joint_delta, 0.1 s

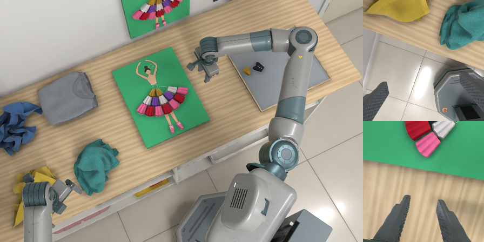R joints 106 72 -112 114 -92 80 -23, 523 -456 886, 7 -3 -100, 89 -44 8, 48. L joints 123 52 -103 102 -68 98 -130, 560 323 1104, 0 0 -100, 0 -100 0, 128. Torso joints 640. Base. Camera 118 228 2479, 21 -27 -94, -81 -59 -1

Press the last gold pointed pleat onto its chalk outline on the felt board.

R516612500534472523423500 L500499500499500501500500 B500500500
